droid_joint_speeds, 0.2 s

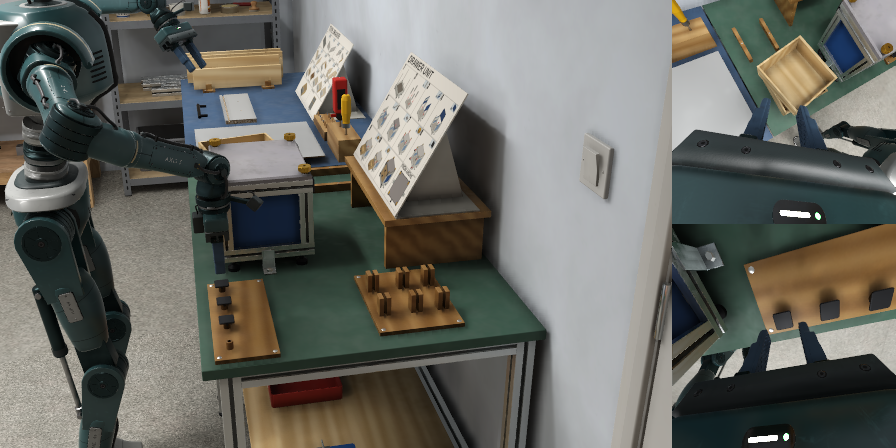R joints 61 78 -91 110 73 -64 35, 354 -389 897, 1 0 -100, 0 -100 0, 41. L joints 83 108 -77 135 105 -54 -15, 353 323 1152, 49 -41 -77, -64 -77 0, 38. Torso joints 505. Base. Camera 318 -1897 1641, 17 90 -41, 98 -19 -2

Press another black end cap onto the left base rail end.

[-0.50, -0.20, 0.31, -0.25, -0.12, 0.09, -0.04, 0.63, 0.00, 0.00, 0.00, 0.00, 0.00, 0.00, 0.01, 0.66, -0.001, 0.000, 0.000, 0.00]
